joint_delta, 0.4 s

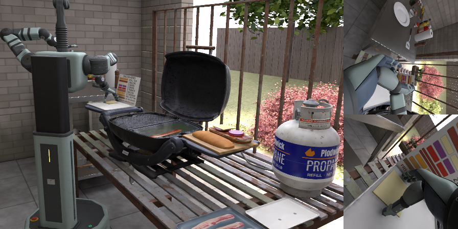R joints 97 -2 55 67 71 17 18, 596 -87 275, 2 0 -100, 80 -60 1, 81, tips 12 -14 101, 18 94 102, 4 94 103, -11 94 100. L joints 148 55 75 140 60 12 113, 466 117 659, 68 -73 1, -48 -43 77, 39, tips 12 -4 104, 13 -74 105, 6 -37 62, -8 -34 55. Torso joints 782. Base. Camera -1741 -946 772, 96 16 -24, 17 -99 2

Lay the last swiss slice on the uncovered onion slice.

R494493496487501498498500t500500500i500499501m500500500r500500500 L500499500500500500501500t500500500i500500500m500500499r500500500 B500500500
